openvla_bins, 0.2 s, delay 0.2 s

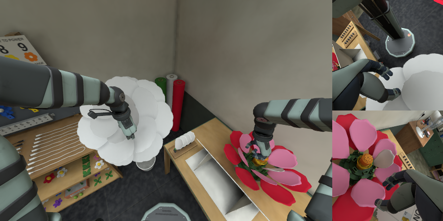R 424 201 550, -17 53 83, 55 75 -36, 31, tips 12 18 104, 20 61 105, 6 61 105, -8 34 55. L -182 97 509, -31 32 89, -58 -81 9, 31, tips 13 -18 104, 20 -61 106, 5 -61 105, -8 -34 55. Base. Camera 826, 0 -71 -71

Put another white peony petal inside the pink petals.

94 110 154 129 88 88 98 128 128 128 128 128 128 128 128 128 128 128 128 128 128 128 128 128 128 99 128 128 128 128 128 128 128 128 128 128 128 128 128 128 128
